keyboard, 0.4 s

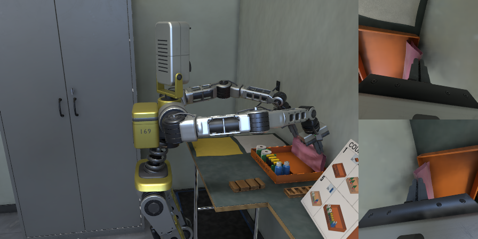R 616 551 1215, 45 88 15, -88 47 -12, 2. L 587 552 1424, 47 88 -3, 88 -46 13, 2. Base. Camera 674, 0 31 95, 100 1 0

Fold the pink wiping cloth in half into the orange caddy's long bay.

R> a17 f19 s2 k1 j4 x2 L> a18 f18 s2 j4 x2
